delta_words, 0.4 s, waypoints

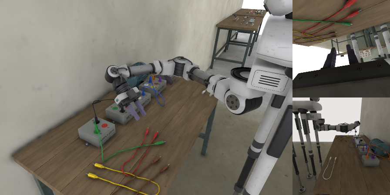R -25 505 684, 56 63 -53, 68 1 73, 30. Base. Camera 646, 0 52 86, 100 0 0

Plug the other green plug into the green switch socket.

R right 46 down 30 near 20 tipaway 1 ccw 26 tipleft 2
